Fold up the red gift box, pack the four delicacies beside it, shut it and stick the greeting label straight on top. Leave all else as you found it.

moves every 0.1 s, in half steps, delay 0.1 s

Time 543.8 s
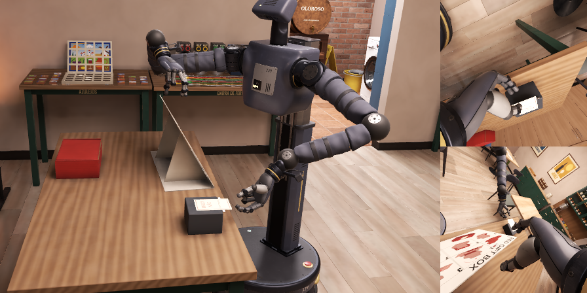C520 R464610690500598480571486431084t515497625i524596626m506596625r490541566l478539560e442603783 L525678605411505455495400498030t515476624i524431626m506431625r490460566l479461560e636617631

hold
L493500495
L485500492
L482500492
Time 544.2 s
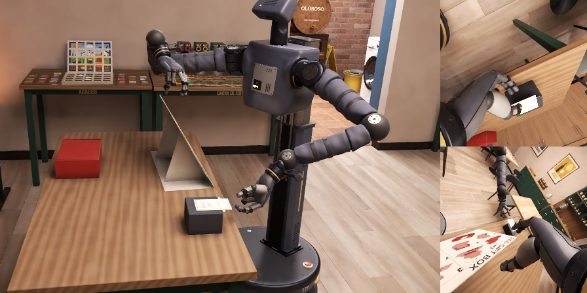C520 R464610690500598480571486431084t515497625i524596626m506596625r490541566l478539560e442603783 L524678604411505455495400498030t515476624i524431626m506431625r490460566l479461560e635618630

L480500493
L479500491
L475498488
L473500487
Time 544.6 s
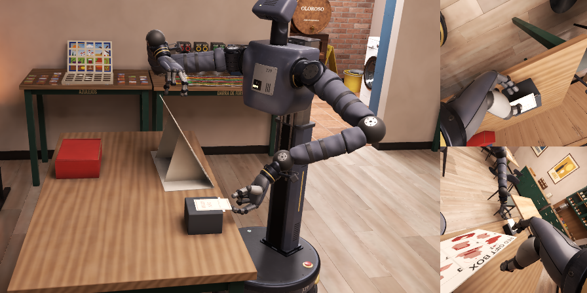C520 R464610690500598480571486431084t515497625i524596626m506596625r490541566l478539560e442603783 L520678602411505455495400498030t515476624i524431626m506431625r490460566l479461560e631620629

L475500486
L485500492
hold
hold
